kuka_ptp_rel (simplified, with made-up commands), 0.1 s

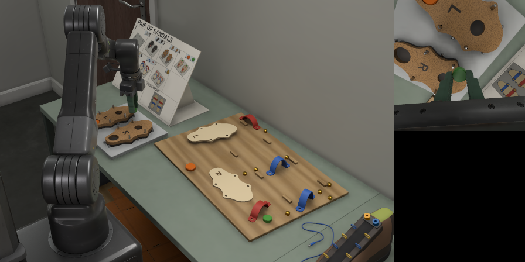R joints -52 61 58 0 62 -77, 509 468 92, 0 -1 -100, 77 63 -1, 23. Torso joints 496. Base. Camera -298 -968 1071, 50 66 -55, 79 -61 -1

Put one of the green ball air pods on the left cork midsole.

PTP_REL {A1 -1.33, A2 2.02, A3 -3.78, A4 0.01, A5 1.75, A6 1.33}
GRIP(0.2)
